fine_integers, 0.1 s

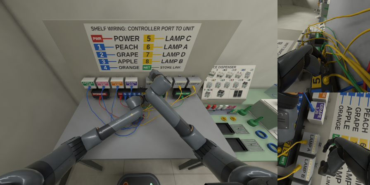R 638 -152 257, 61 -61 -50, 74 66 11, 16, tips 17 24 107, 26 69 109, 6 44 75, -13 40 67. L 630 -94 64, 73 -6 -68, -10 98 -19, 1, tips 17 -34 124, 25 -59 126, 6 -44 75, -13 -41 67. Base. Camera 131 -3 622, 72 -2 -70, -3 -100 0
63767,-15244,25683,9276,19098,-3929,1644,1704,2361,10722,2597,6889,10907,560,4421,7481,-1308,4004,6714,62969,-9416,6357,-2194,23184,-1763,110,1671,-3367,12416,2453,-5881,12554,560,-4375,7472,-1315,-4069,6669,0,0,0

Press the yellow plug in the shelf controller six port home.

63844,-15225,25631,9274,19105,-3936,1667,1702,2345,10720,2595,6853,10953,560,4430,7481,-1312,4036,6758,63363,-9357,6268,-2210,23187,-1751,0,1680,-3614,12397,2443,-5648,12497,560,-4380,7412,-1316,-4069,6679,9,0,0
